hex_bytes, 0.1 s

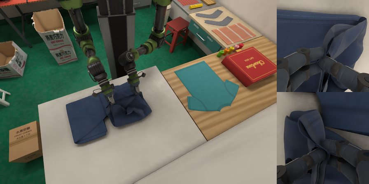R -134 758 350, 14 95 -30, -55 32 77, 0, tips 0 -5 140, 12 7 144, -12 8 144. L 22 756 427, 14 94 -30, 45 -33 -83, 0, tips 0 3 141, 12 -7 144, -12 -6 144. Base. Camera 865, 4 87 50, 100 -5 0

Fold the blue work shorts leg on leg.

7F881580B80E7FF801FFF8008008008008008008008008008027EB80D800800800FFF800800800800800800800800800800800800
